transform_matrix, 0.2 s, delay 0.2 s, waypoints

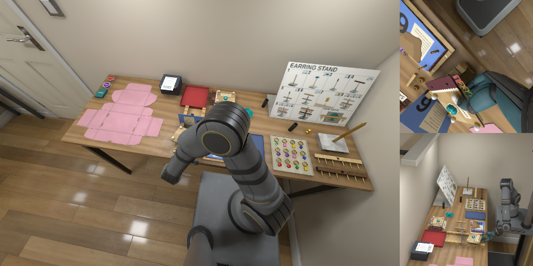R 296 283 61, 99 1 -12, -13 3 -99, 13, tips 13 29 104, 18 54 105, 3 54 105. Base. Head 9 60. Camera 5 171 708, 50 8 -86, 16 -99 0
matrix: 0.003 -0.125 0.992 0.296 -0.999 0.034 0.007 0.283 -0.035 -0.992 -0.125 0.061; gripper: 0.013; thumb: 0.013 0.029 0.104; index: 0.018 0.054 0.105; middle: 0.003 0.054 0.105
base: 0.000 0.000 0.000
head: 0.165 1.042

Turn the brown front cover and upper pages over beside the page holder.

matrix: 0.002 -0.344 0.939 0.298 -0.999 0.037 0.015 0.283 -0.040 -0.938 -0.344 0.049; gripper: 0.028; thumb: 0.013 0.021 0.105; index: 0.018 0.063 0.105; middle: 0.003 0.060 0.105
base: 0.000 -0.001 0.000
